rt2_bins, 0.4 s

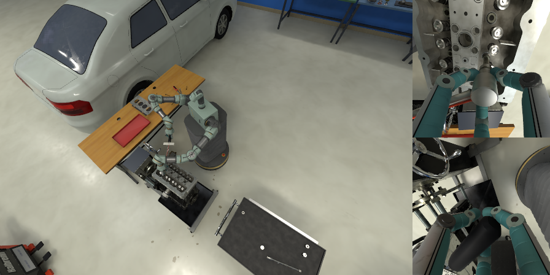R 416 -119 916, 25 -1 -97, -79 57 -21, 9, tips 0 -10 147, 10 5 147, -8 15 148. L 661 200 977, 10 2 -100, 60 80 7, 15, tips 0 24 145, 12 -4 146, -9 -4 146. Base. Camera 572 947 2515, -25 -43 -87, -78 62 -9

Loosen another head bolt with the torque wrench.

0 182 98 136 122 127 165 244 128 128 128 128 128 128 128 122 126 129 127 129 122 126 165 206 128 128 128 128 128 129 128 128 128 128 128 128
